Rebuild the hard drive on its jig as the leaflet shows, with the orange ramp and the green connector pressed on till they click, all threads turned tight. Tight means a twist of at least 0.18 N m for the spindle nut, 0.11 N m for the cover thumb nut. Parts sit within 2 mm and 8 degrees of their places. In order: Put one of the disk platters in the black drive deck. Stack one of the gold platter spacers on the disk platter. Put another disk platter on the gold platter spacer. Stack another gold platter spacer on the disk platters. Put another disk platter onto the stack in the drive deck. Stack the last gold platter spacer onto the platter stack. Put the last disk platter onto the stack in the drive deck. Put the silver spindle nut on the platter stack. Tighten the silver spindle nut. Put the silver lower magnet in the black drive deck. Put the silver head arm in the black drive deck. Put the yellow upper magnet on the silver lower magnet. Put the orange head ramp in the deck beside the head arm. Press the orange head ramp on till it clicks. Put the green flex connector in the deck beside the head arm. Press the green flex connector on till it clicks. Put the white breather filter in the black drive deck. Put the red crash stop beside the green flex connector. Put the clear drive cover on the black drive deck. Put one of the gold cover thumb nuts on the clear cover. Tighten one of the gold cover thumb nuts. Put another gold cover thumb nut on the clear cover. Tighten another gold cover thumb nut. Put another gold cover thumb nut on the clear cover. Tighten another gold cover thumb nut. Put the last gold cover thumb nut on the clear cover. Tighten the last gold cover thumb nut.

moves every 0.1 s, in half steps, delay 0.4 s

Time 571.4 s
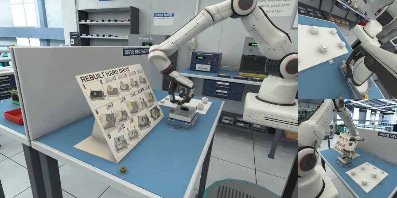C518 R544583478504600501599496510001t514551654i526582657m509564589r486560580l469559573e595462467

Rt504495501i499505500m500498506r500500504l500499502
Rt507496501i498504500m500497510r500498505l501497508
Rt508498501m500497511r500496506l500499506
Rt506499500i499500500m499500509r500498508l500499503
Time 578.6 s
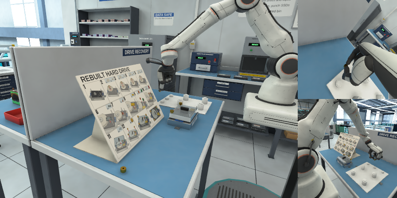C518 R526577535500600503501497600000t525550655i526581657m509563594r486559584l469558576e612449479

R555466506501498498500
R543472506
R533478504
R518488502
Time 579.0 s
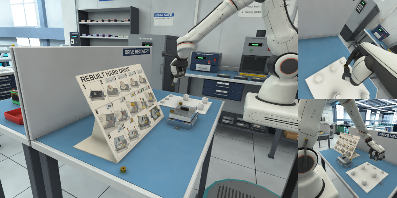C518 R543569537500600503499497600001t524550655i526581657m509564591r486560581l469559574e626441477

Rt501510495i502490494r500501499
Rt501507497i501493496m500500499
Rt501506498i501494497
hold
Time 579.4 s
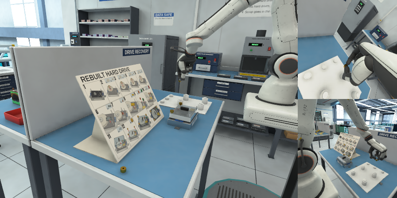C518 R553562539500600503498497600001t524550655i526581657m509564589r485561580l469559573e637437474

hold
Rt501506497 B499502500
B498508500
B495518500
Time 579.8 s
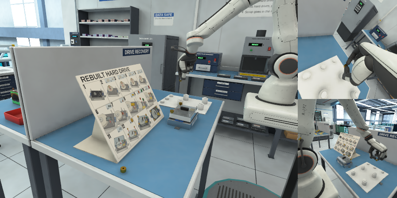C518 R553562539500600503498497600001t524550655i526581657m509564589r486561580l469559572e637437474

B492528501
B490536501
B488544501
B486550501
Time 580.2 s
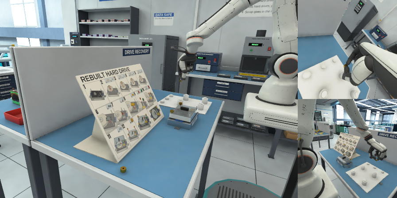C518 R553562538501600503498497600001t524550655i526580657m509564589r486561580l469559572e637437473

B484556501
B482560501
B481565502
B481566501
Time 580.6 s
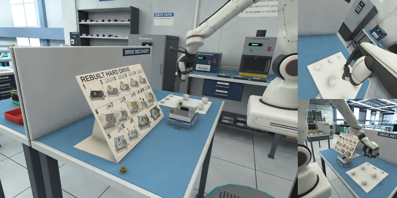C518 R549562519501600503498497600001t524550655i526580657m509564589r486561580l469559572e632437451

B482565501
B482564501
B483561502
B484557501
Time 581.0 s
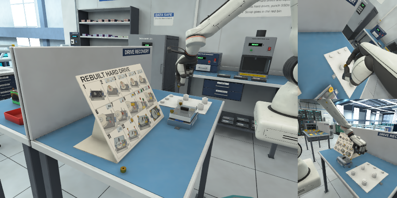C518 R543562495501600503497497600001t524550655i526580657m509564589r486561580l469559572e627437430

B485553501
B486547501
B488540501
B491531501
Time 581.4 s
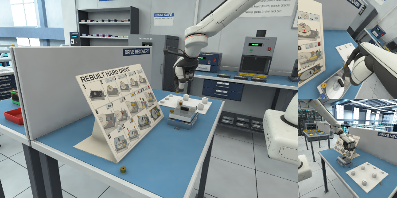C518 R537562466501600504497497600001t524550655i526580657m509564589r486561580l469559572e621437402

B494523501
B497513500
hold
hold
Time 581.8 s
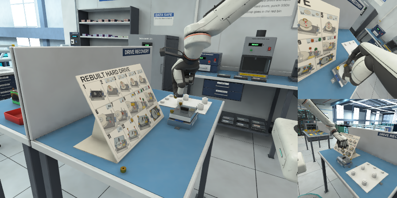C518 R532562444501600504497496600001t524550655i526580657m509564589r486561580l469559572e616437381

R503498502497500501500
hold
hold
hold
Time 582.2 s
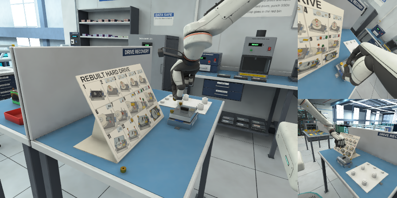C518 R530562437501600504497496600001t524550655i526580657m509564589r486561580l469559572e615437374

R523512500500510507500
R548526499502522513500
R562536499504528517500i501493496
R560538498506530518500i501494497
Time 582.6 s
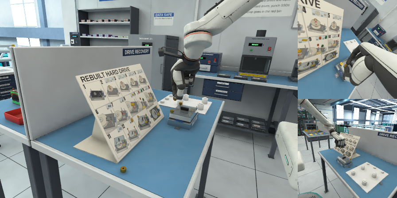C518 R530562438500600502497498600001t524550655i526580657m509564589r486561580l469559572e615437374

R558538498506530518500
R550534498505526515500
R536532499504518509500
R522528499502510504500i501493496
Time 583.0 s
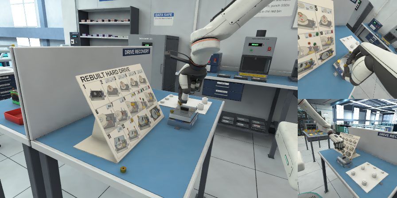C518 R538567438493600504510497599001t524550655i526580657m509564589r486561580l469559572e618437373

R510518499i501494497
hold
hold
hold
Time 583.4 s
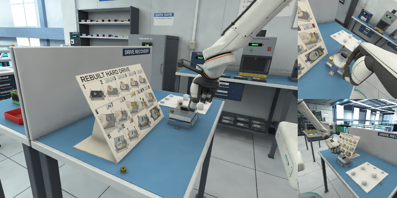C518 R548576438482598510530496595001t524550655i526580657m509564589r486561580l469559572e617437374

hold
hold
hold
R502502501501500503500
R501506503
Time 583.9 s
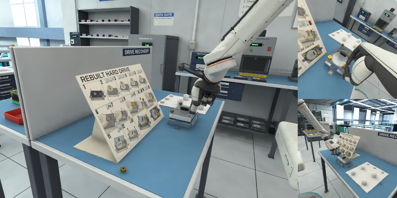C518 R549577438483598511531495595001t524550655i526580657m509564589r486561580l469559572e616437374

R502508501499500502500
R502506501
R502506501
R502506501
R500508500
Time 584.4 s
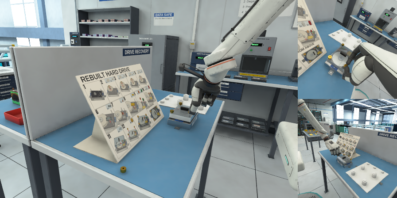C518 R549578438482598511531496595001t524550655i526580657m509564589r486561580l469559572e616437374

R501508498
hold
R500500500
Rt501507497i502492496
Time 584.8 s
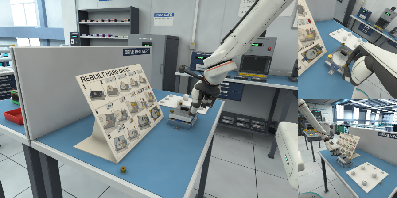C518 R549580438481598510531496595001t524550655i526580657m509564589r486561580l469559572e615438375

Rt501508497i502491496
R500500500t501509496i502490495
Rt501510496i502489494
Rt501511495i502488493
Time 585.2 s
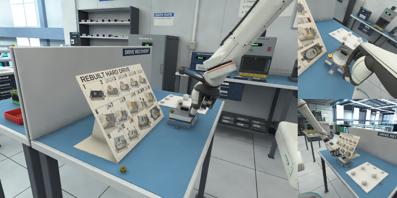C518 R549581438481598510531496595001t524550655i526581657m509564589r486561580l469559572e614438375

Rt501512495i502487493
R500500500500508500500
R498500499502542501500
R497500498502580501500
R494500494500596500500
R493500496498602499500
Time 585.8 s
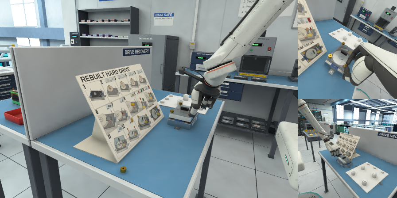C518 R549581438481598510531496595001t524550655i526581658m509564589r486561580l469559572e614438375

R492500497498600499500
R494502499497600501500
R493502500499600502500
R492502502499600502500
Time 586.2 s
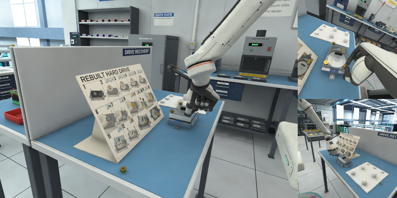C518 R549580438488597520573495569001t523550655i526580658m509564589r486561580l469559572e601443378

R492502505499600502500
R494502506499600502500
R496502507499600502500
R497500508499592502500
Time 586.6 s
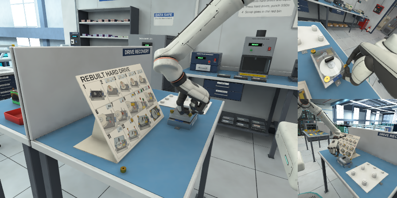C518 R548580437507597522599495491001t524550655i526581658m509564589r486561579l469559572e583457391

R499500506499558502500
R501500503499520502500
hold
R502500501501500503500
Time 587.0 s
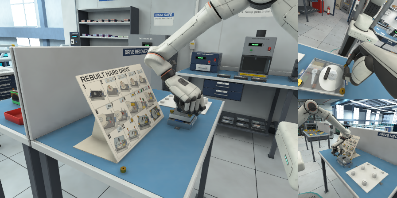C518 R547581437520597514573495432001t524550655i526581658m509564589r486561579l469559572e581464401

hold
hold
Rt501508496i502490494
Rt501503499i501496498
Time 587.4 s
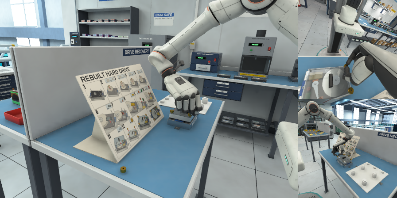C518 R547581437522597508552495415000t524551655i526581658m509564589r486561579l469559572e582466406

Rt500499500i500501500
Rt500498500
Rt500497500i500502500
Rt500497500i500503500
Rt500495500i499507500m500499503r500499502l500499502
Rt500497499i499506499m500499508r500500505
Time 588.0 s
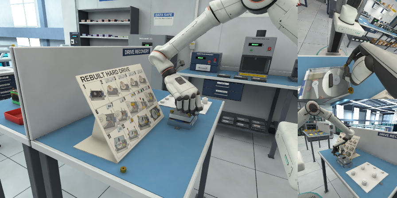C518 R547581437522597508552495415001t524551655i526581658m509564589r486561579l469559572e582466406

Ri499503499m500499508r500499506l501497507
Ri500500499m500500509r500495506l501499504
Rt500501500m500500508r500496506l501498507
R503496499i500499500m500499507r500499506l501499506
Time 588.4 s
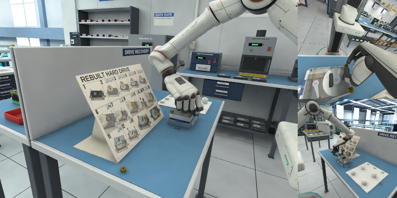C518 R547581438522597508553495415008t524546655i525587658m509563590r486560581l468559573e582466406

R503492499r500501505
R503484499m499500502r500500503
R501480498499492502500r500500502
R504486498498460503500m500500501
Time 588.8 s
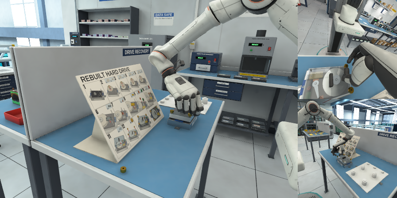C518 R547581438522597508553495415009t524545654i525588657m509562602r486556589l469556580e582466406

R507496497497424505500m500500501
R507500497495406504500
R506500499493402503500
R507500500493402500500
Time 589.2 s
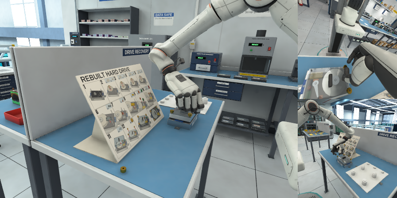C518 R547578438520598508557495418008t524546654i525588657m509562605r486557593l470555584e583464405

R507498500493404500500
R506498501493402500500
R506498501494402499500l500500501
R504500500495402497500
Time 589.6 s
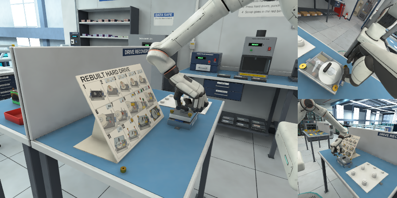C518 R547578438508599513596496474007t524546654i525588657m509561605r486557594l470556584e584458395

R503500502494404494500
R503500502494404494500l501500500
R504500500496404495500
R504498500499404494500
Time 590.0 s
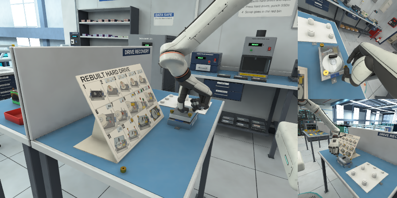C518 R548578438499600509589496545007t524546654i525588657m509561605r486557594l469555585e592449385

R503500499499410494500
R504508498500444496500
R504516498
R500518500
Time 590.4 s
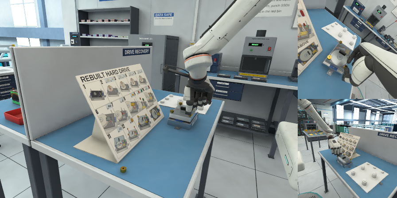C518 R548579439499600504536497593007t524546654i525588657m509561605r486557594l470556585e606441378

R500516500
R503508499499500502500
R503502499
hold
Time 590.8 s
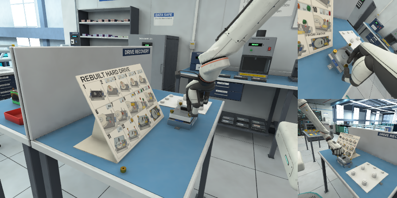C518 R549581438501600503503497600007t524546654i525588657m509561605r486557594l470556585e613438376

hold
hold
Rt501504500i501494500
hold
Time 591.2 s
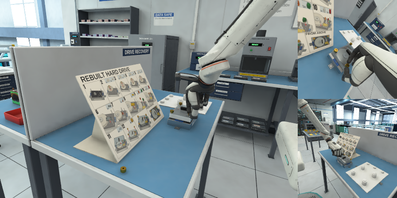C518 R549583438500600503503497600007t524546654i525588657m509561605r486557594l470556585e612439377

Rt500504500i500494499
Rt500502499i500496498
Rt501509495i502490494m500500497r500500497l500500497
Rt502516491i503483490m500500495r500500496l501500496
R500498500500522500500t502518491i504481489r500500496
R500498500500562500500t502518492i504481490m500500495r500500496l501501496
R498498499501592498500m500500496r500500496
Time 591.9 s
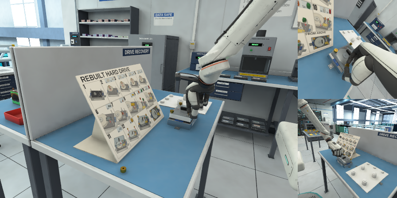C518 R549583438501600503503497600003t524549655i525584657m509561605r486557594l470556585e612439377

R497498498501602498500i502483491m500500496r500501496l501501497
R497500498500600500500t505519491m500500496r500501496l500501497
R496500500499600502500m500500496r500501496l500501497
R497500501497602501500m500500496r499501496l500501497
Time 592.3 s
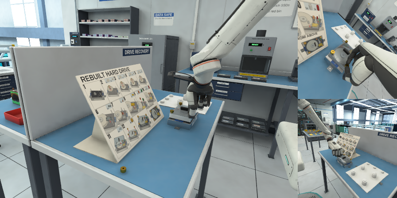C518 R549583438501600503533497594000t523550654i528581656m509562599r486557588l470556579e607440378

R497500501497600501500m500501496r499501496l500501497
R497500501498602499500
R499500502500602500500m500502498r500502498l500501498
R498500503499602502500
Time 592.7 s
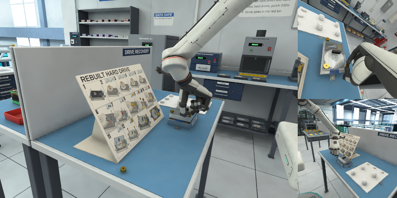C518 R548583438503600502589496546000t523550654i526582656m509562593r486558583l470558576e592449385

R500500504499600502500
R500500504499602502500m500500499r499502499
R500500504499600502500
R501500503498578503500
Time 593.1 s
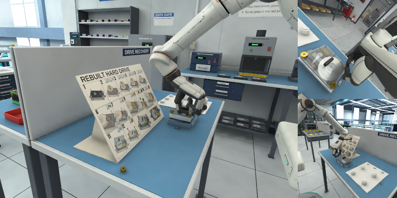C518 R548583437505600500596496472001t523550654i526582656m509563590r486559580l469559573e584459397

R502500504498538503500
hold
hold
R502500501502500501500
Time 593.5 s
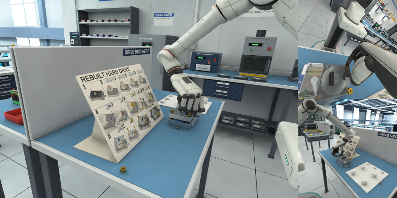C518 R547583438504600497552496414001t523550654i526582656m509564589r485561579l469559572e587462408

hold
hold
R502500501500496500500t504514493i502487493
R502500501500490500500t502505498i501495498
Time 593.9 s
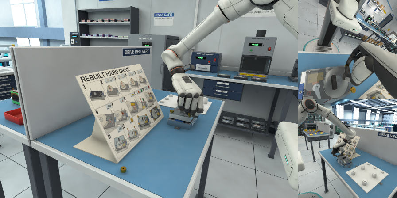C518 R547583438503600496543496410001t523550654i526582656m509564589r485561579l469559572e590462410

R502500501500478500500t500499500i500501500
R502500501500462500500i500501500
R503500499500432500500t499498500i500501500
R504500498500406500500t500497500i500501499
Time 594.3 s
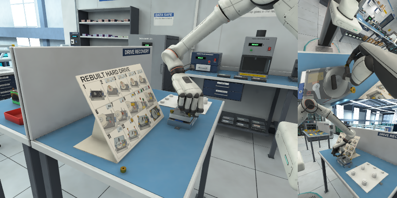C518 R547583438503600497545496411001t523550654i526582656m509564589r485561579l469559572e590462409

R504500498500392500500t500496500i500502499
R504498498501390498500
R504496498503388499500t500499500m500500501r500500501l500500501
R504496498503390499500i500501500m500499508r500499502l500499502
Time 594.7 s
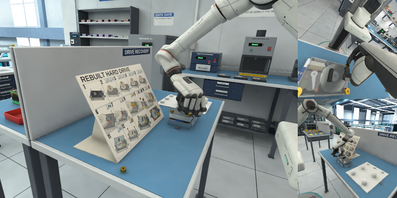C518 R547583438503600497576496435005t523548654i525585657m509564589r485561579l469559572e586462406

R506498499504392498500t501501500m500497510r501497508l500497507
R504498500503388499500m500498511r501498505l500498505
R503496499503390499500m500500508r501498509l501498507
R504496500503392499500m500500503r500499507l502499506
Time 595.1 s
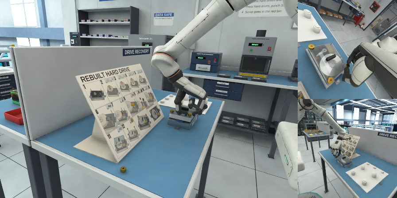C518 R548583438503600499599497511009t523545654i525587656m509564589r485561580l468559573e585456394

R503498502502390501500m500500503r499499507
R504498500502398501500m500500503r499500503
R505498496502436501500l500500501
R503498495502478501500
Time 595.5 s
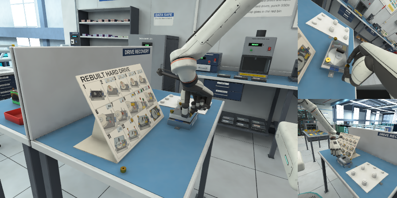C518 R548583438503600502558497581007t524546654i525588656m509561602r487558589l469556580e596446382

hold
hold
hold
Rt500505500i500495500
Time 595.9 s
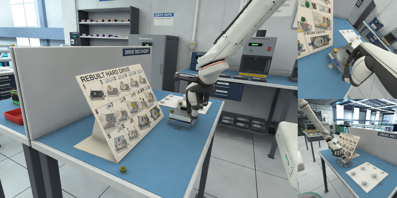C518 R549583438501600503503497600007t524546654i525588656m509561605r486557593l470556584e611439377

hold
Ri500495500
Rt501501499i501497499
Rt501508496i502490495m500501497r500500497l501500498
Rt502516492i503484491m500499495r500500496l501501496
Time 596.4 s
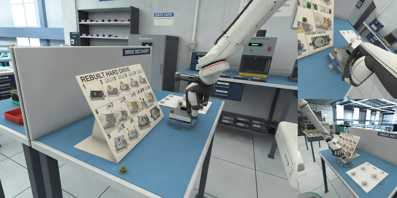C518 R549583438501600504503496600006t524547654i525587656m509561605r486557593l469556584e611439377

R500498500499522502500t502518491i503482490m500500495r500500496
R500498500499562502500t503519491i504482490m500500495r500500496l501501496
R499498497500592500500m500500495r500500496l501501497
R499498497498598499500i503483491m500500496r500501496l501501497
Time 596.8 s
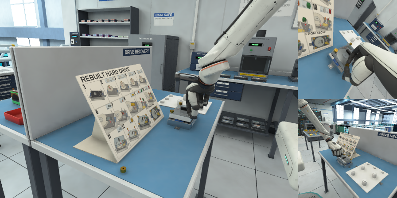C518 R549583438501600504503496600001t524550654i526583656m509562603r486557592l470556583e611439377

R497498498498602499500m500500496r500501496l500501497
R496498500498602499500m500500496r500501496l500501497
R498500499497600501500m500500496r500501496l500501497
R500500500497602501500m500501496r500501496l500501497
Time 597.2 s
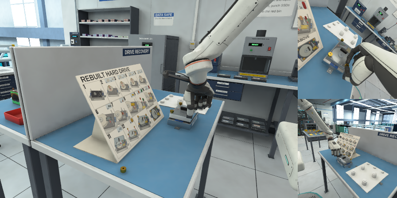C518 R549583438502600504550496586000t523551654i530582656m509561597r486557587l470557578e603442379

R499500502497600501500
R499500502499598502500m500502498r499502498
R499500502499600502500
R499500502499602502500
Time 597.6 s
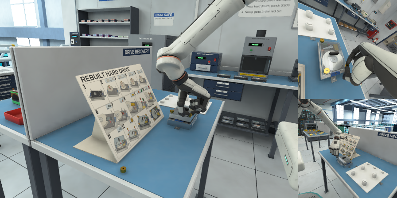C518 R548583437504600501598496518000t523551654i527582656m509562591r486559581l469559574e586454391

R501500503498602503500
R501498503498600503500
R501498503499576502500
R502498501501538503500
